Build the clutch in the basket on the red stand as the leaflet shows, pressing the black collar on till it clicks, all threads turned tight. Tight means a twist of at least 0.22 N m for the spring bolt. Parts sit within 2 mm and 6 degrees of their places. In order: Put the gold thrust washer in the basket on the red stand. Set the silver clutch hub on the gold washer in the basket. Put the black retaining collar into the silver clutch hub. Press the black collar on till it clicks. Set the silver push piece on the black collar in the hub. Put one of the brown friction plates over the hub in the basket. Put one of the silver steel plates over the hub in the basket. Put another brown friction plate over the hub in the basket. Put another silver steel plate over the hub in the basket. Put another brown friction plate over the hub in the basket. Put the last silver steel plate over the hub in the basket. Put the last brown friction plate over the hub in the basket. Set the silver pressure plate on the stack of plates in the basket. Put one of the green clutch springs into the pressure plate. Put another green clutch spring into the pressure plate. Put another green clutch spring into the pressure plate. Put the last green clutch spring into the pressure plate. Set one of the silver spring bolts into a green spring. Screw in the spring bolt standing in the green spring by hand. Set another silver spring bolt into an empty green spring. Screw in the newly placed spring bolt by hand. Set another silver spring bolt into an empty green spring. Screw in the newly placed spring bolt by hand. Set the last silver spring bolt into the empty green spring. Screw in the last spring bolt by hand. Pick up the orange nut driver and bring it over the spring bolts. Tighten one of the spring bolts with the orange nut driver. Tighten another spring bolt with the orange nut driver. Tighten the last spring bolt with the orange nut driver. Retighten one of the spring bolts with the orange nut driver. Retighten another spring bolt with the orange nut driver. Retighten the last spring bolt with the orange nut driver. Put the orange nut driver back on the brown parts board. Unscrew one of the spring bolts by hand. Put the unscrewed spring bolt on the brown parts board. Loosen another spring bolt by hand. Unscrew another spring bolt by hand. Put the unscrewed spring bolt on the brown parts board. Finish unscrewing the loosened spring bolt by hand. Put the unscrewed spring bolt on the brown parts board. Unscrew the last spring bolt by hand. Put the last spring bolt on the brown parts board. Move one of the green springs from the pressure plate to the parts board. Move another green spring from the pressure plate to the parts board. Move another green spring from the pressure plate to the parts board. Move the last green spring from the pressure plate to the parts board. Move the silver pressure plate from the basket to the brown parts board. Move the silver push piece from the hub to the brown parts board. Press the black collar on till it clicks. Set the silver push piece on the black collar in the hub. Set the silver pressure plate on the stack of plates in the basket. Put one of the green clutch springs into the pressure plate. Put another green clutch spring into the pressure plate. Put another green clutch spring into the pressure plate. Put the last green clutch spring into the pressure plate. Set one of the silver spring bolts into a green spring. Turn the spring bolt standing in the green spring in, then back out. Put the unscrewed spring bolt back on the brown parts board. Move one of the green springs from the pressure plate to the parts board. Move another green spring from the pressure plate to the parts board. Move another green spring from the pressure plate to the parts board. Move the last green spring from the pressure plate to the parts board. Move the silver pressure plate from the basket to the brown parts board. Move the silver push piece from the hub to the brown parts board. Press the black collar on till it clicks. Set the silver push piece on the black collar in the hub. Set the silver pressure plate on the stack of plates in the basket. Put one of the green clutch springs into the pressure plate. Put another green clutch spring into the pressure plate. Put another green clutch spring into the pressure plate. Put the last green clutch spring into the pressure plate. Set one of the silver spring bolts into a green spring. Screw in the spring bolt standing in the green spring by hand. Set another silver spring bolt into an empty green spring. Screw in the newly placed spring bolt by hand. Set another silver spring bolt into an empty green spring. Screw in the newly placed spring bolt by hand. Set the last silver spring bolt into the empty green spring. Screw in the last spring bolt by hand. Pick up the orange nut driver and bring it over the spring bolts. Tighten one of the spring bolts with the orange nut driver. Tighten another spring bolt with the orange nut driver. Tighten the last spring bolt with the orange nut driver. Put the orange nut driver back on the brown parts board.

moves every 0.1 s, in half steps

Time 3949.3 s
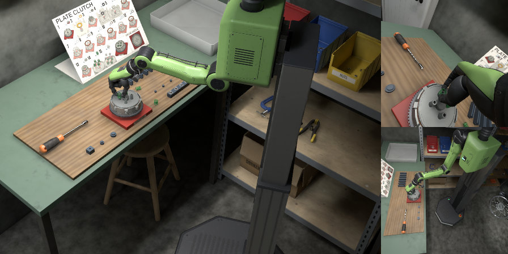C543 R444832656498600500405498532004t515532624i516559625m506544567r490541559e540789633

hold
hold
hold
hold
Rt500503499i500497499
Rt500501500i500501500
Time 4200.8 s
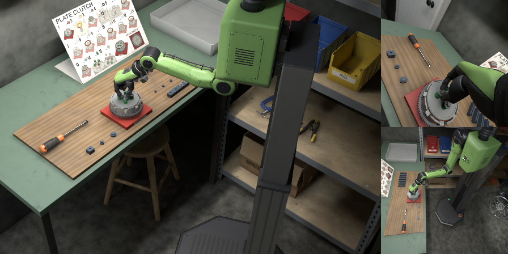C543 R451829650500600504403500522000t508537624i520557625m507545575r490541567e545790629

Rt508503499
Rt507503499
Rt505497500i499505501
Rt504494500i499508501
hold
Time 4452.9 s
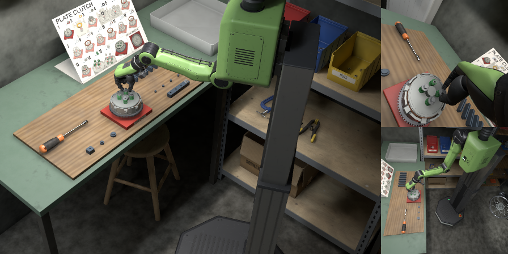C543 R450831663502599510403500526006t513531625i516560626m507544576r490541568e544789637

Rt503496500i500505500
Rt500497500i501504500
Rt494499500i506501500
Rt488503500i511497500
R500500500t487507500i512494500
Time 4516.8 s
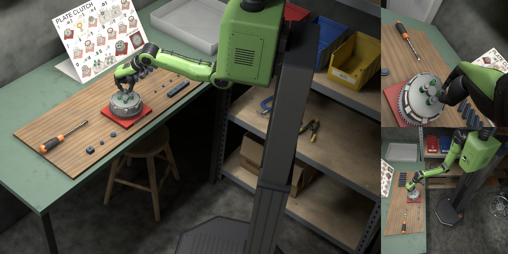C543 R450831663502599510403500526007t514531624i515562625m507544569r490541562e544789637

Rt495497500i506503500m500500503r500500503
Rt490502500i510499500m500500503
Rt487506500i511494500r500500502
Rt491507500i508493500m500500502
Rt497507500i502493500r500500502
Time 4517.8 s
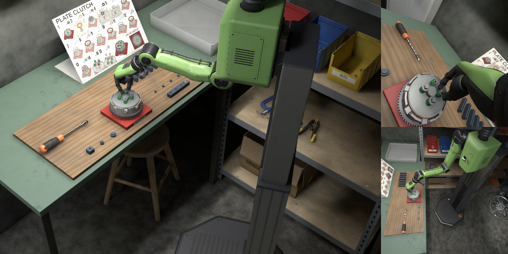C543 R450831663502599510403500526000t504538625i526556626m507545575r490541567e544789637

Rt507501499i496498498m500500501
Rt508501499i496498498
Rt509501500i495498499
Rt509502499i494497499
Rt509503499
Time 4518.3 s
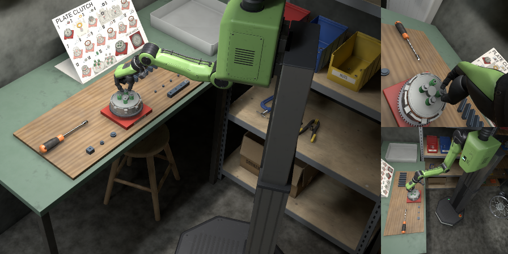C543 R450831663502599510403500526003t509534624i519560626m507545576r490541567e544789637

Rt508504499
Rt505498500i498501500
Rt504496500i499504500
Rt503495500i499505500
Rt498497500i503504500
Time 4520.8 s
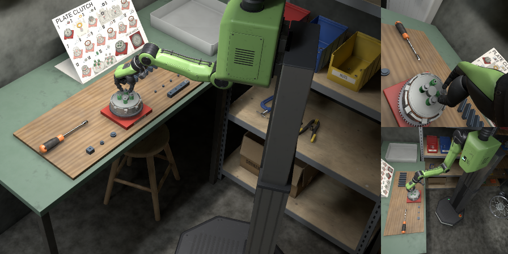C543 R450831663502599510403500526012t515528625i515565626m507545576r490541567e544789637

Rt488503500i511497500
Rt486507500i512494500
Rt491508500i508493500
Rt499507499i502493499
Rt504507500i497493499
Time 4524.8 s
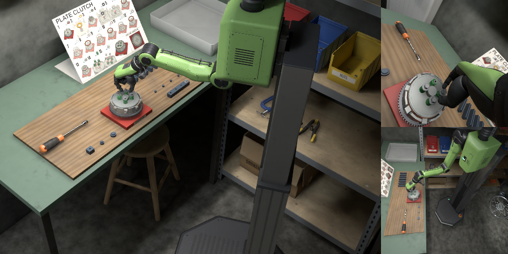C543 R450831663502599510403500526012t512527624i517565626m507545576r490541567e544789637

Rt487507500i512494500
Rt493508500i507493500
Rt500507500i501493499
Rt504507500i496493499
Rt505506500i495494499
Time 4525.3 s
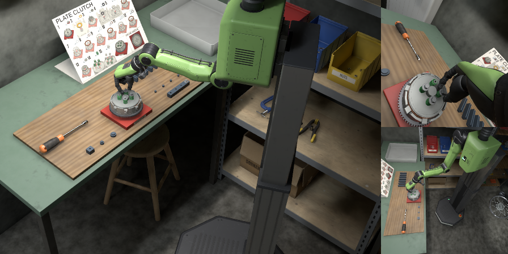C543 R450831663502599510403500526000t503537624i528556625m507545576r490541567e544789637

Rt505503500i497497499
Rt505502500i497497499
Rt506501500i497498499
Rt507501500i496498499
Rt508501499i495498498
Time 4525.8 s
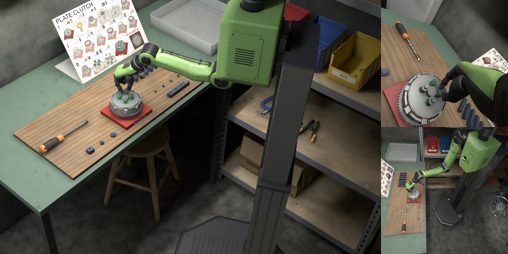C543 R450831663502599510403500526000t505536625i523558626m507545576r490541567e544789637

Rt509501499i494498498
Rt510502499i495497499
Rt509502499i496496499
Rt508503499
Rt506496501i499503500
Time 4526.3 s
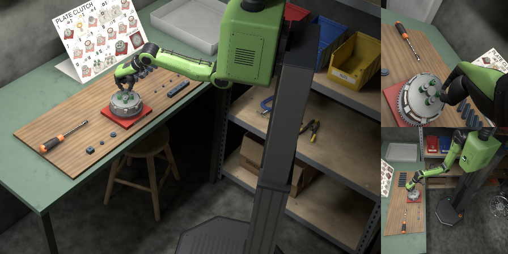C543 R450831663502599510403500526004t513533624i516559626m507545576r490541567e544789637

Rt504494501i499506500
Rt501494500i500506500
Rt495498500i505503500
Rt489502500i510498500
Rt487506500i513494500
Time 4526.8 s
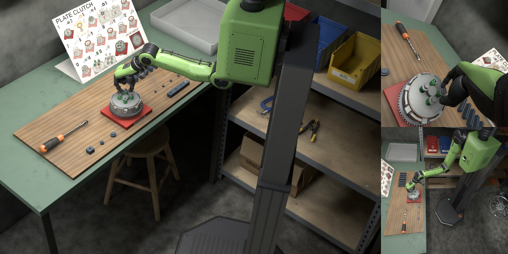C543 R450831663502599510403500526010t507529625i523564626m507545576r490541567e544789637

Rt490508500i509493500
Rt497507500i503493500
Rt503507499i497493499
Rt506507499i495493498
Rt505503500i496496499
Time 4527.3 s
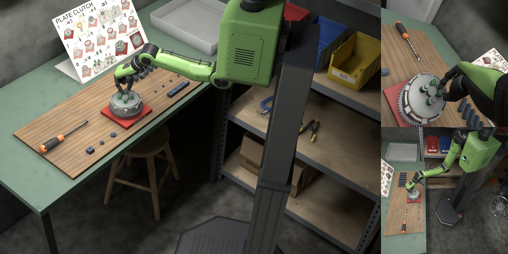C543 R450831663502599510403500526000t503538624i526556626m507545576r490541567e544789637

Rt505502500i497497499
Rt506501500i497498499
Rt506501500i496498499
Rt508500499i495498498
Rt509501499i495498498
Rt510501499i495497498
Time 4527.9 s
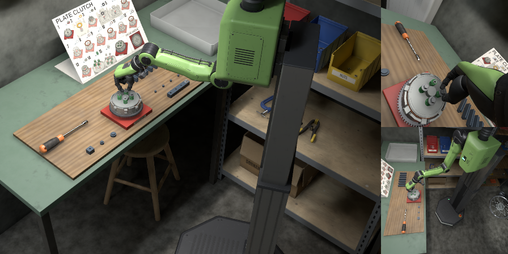C543 R450831663502599510403500526001t507535624i520559625m507545576r490541567e544789637

Rt509502499i496497499
Rt508503499
Rt506497501i499502501
Rt505494501i499505500
Rt503494501i499506500
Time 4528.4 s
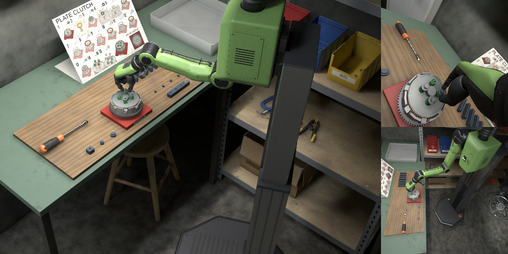C543 R450831663502599510403500526007t514531624i516562626m507545576r490541567e544789637

Rt498496500i502504500
Rt491500500i508500500
Rt487504500i512496500
Rt488507500i512493500
Rt494508500i506493500
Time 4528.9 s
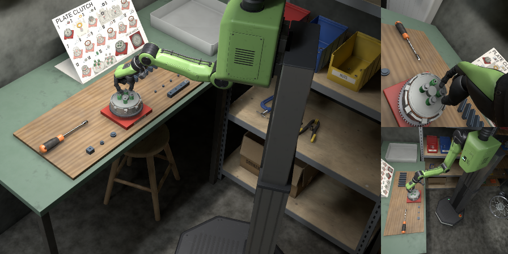C543 R450831663502599510403500526007t503531625i527561626m507545576r490541567e544789637

Rt501508499i500493499
Rt505507500i495493499
Rt506504500
Rt505502500
Rt505502500i497497499
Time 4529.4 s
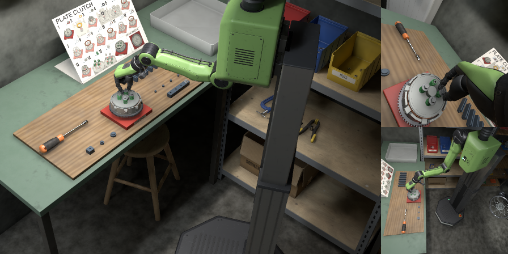C543 R450831663502599510403500526000t504538625i526556626m507545576r490541567e544789637

Rt506501499i496498498
Rt507501499i495498498
Rt508500499i495498498
Rt509501500i495497499
Rt509501500i496497499
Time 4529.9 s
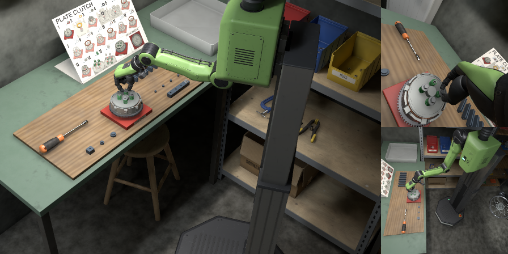C543 R450831663502599510403500526002t508535624i520559626m507545576r490541567e544789637

Rt508502500i496497499
Rt506497501i498501500
Rt505495500i499504500
Rt504494500i500506500
Rt500496500i502504500
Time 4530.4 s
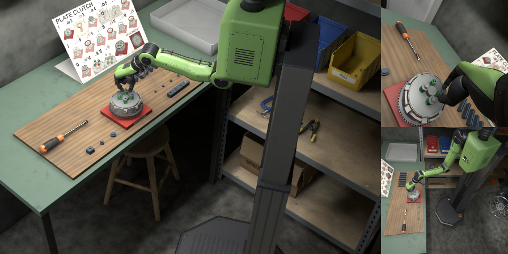C543 R450831663503599510403500526009t514530625i516563626m507545576r490541567e544789637

Rt494499500i506501500
Rt489503500i510497500
Rt487507500i511494500
Rt492507500i507494500
Rt499507500i502494500
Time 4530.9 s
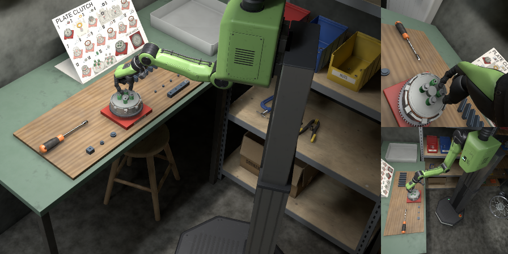C543 R450831663502599510403500526004t501533625i529560626m507545576r490541567e544789637

Rt505507500i497493499
Rt506507499i495493498
Rt505503500i496496499
hold
Ri498497499
Rt505502500
Ri498497499
hold
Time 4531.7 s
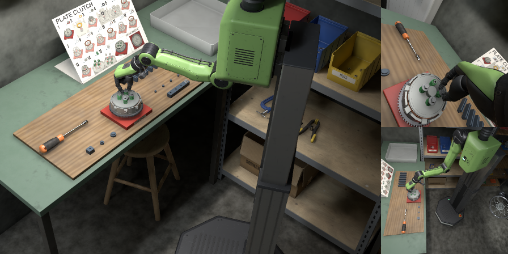C543 R450831663502599510403500526000t504537625i524557626m507545576r490541567e544789637

Rt506502499i498497498
Ri498497498
hold
Rt501497500i500501500
Rt499495500i502504500
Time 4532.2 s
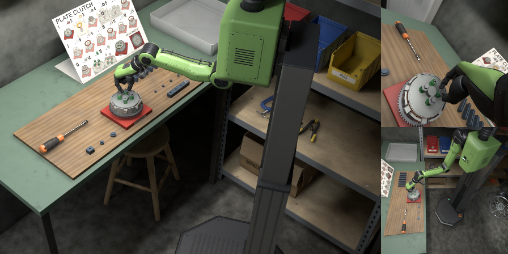C543 R450831663502599510403500526002t506535624i523559626m507545576r490541567e544789637

Rt498495500
Rt497498500i503502500
Rt496501500i503499500
Rt496503500i504497500
Ri503497500
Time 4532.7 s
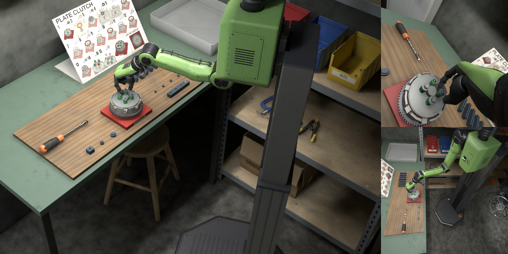C543 R450831663502599510403500526004t501533624i529560626m507545576r490541567e544789637

Rt500504501i500496500
Rt504505500i497495499
Rt506507500i495493499
Rt506505499i496495499
hold
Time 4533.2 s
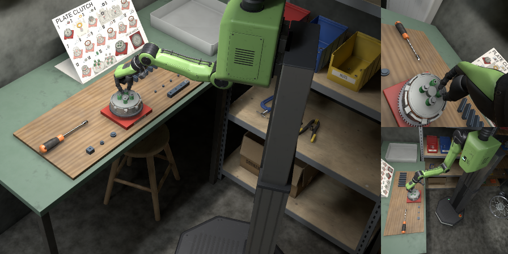C543 R450831663502599510403500526000t504538624i526556626m507545576r490541567e544789637

Rt504502500i498497499
Rt504502500
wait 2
Ri498497499
Rt505502500
hold
Rt501498500i501500499
Rt499496500i503502499
Rt497495500i503503499
Rt497497500
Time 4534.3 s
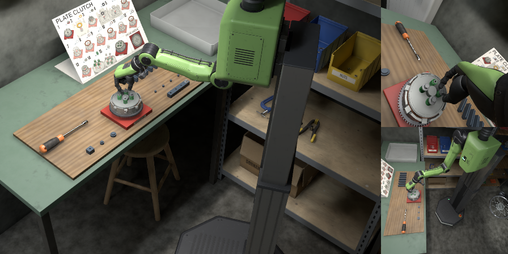C543 R450831663502599510403500526003t503534624i527559625m507545576r490541567e544789637

Rt497499500i502501500
Rt498501500
Rt498502500i502498500
Rt500503500i500497500
Rt503504500i498496500
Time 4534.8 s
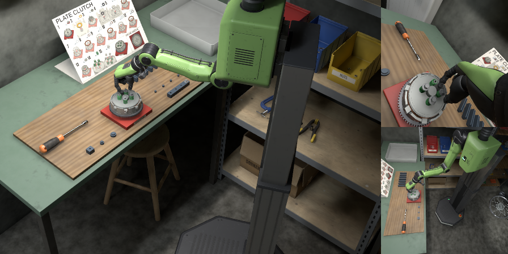C543 R450831663502599510403500526002t500534624i529558625m507545576r490541567e544789637

Rt506506500i496494499
Rt507506500i496494499
Rt505503500i497496499
hold
Ri498497499
hold
hold
Rt504502500
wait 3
Rt502502500i500497499
Rt499498500i502501500
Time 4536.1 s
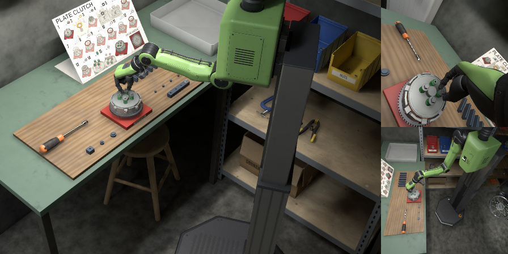C543 R450831663502599510403500526000t504538624i526556626m507545576r490541567e544789637

Rt496496500i503503500
Rt498495500i502504500
Rt502494500i497506500
Rt509493500i492506500
Rt511494500i489505500
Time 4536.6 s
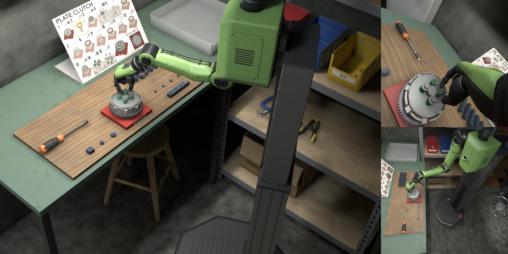C543 R450831663502599510403500526010t507530624i522564626m507545576r490541567e544789637

Rt499501500i501500500
Rt501500500i498501500m500499499
Rt505499500i496501500r500499499
hold
Rt505507500i497496500
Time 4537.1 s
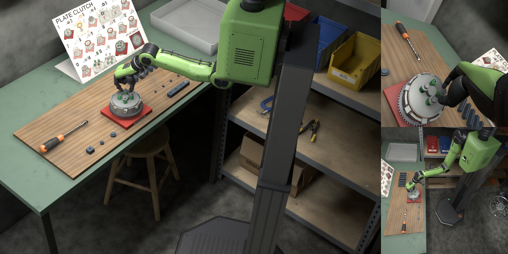C543 R450831663502599510403500526012t514528625i516565626m507544575r490540567e544789637

Rt501506500i499494500
Rt500506500i500493500
Rt500499499
Rt501506498i501494498m500500498r500500499
Rt501507498m500500497r500500497
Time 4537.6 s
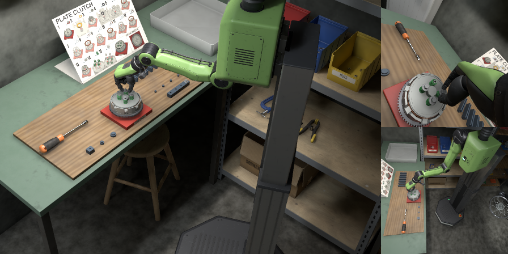C543 R450831663502599510403500526006t515531624i516560626m507544574r490540566e544789637

Rt501509498i501495498m500500497
Rt501507499m500500497r500500497
Rm500500497r500500497
Rm500500497
hold
hold
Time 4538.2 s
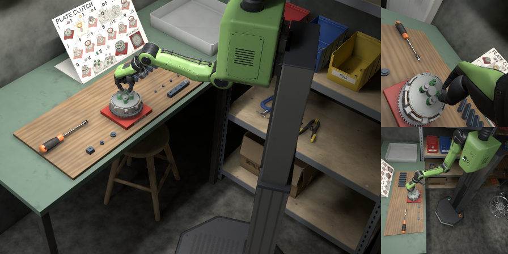C543 R450831663502599510403500526005t515532625i516561626m507544569r490540561e544789637

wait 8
Rt500502499i500498499m500500501r500500501
Rt500496500i500504500m500500502r500500502
Rt499495500i502505500m500500503r500500503
Rt495497500i506503500m500500503r500500503
Rt490502500i510499500m500500503
Rt487506500i511494500r500500502
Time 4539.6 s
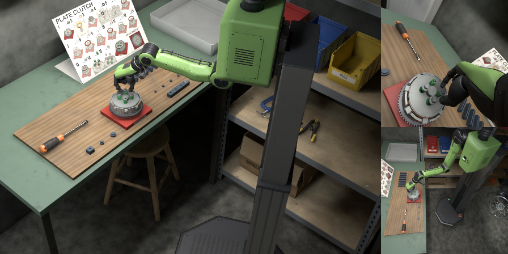C543 R450831663502599510403500526010t507529625i524564626m507544573r490540565e544789637

Rt491508500i508493500m500501502r500500502
Rt497507500i502493500
Rt503507500i497493499
Rt506507500i495493499m500500501r500500501
Rt506504500i496496499
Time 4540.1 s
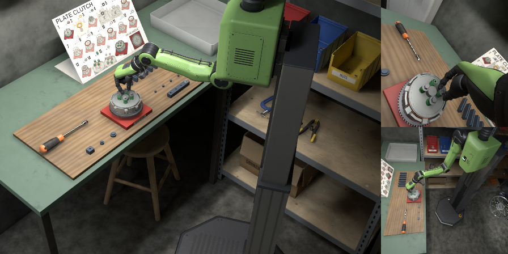C543 R450831663502599510403500526000t503538625i526556626m507545575r490540567e544789637

hold
Rt505502500
Ri497497499m500500501r500500501
Rt506501499
Ri497497498
